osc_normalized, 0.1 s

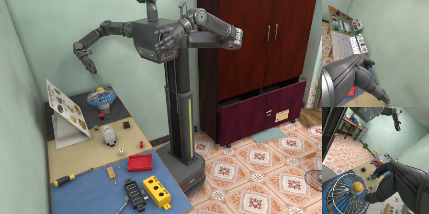R 365 -320 278, 0 26 -97, 1 97 26, 55, tips 13 6 105, 20 73 106, 5 73 105, -8 34 56, -18 33 50. L 355 436 615, 73 -65 -22, -57 -75 34, 81, tips 13 10 103, 18 -89 104, 3 -89 105, -11 -90 102, -24 -88 86. Base. Camera 977 1280 891, -51 -71 -49, -78 62 -9

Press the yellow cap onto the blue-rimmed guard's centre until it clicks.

done
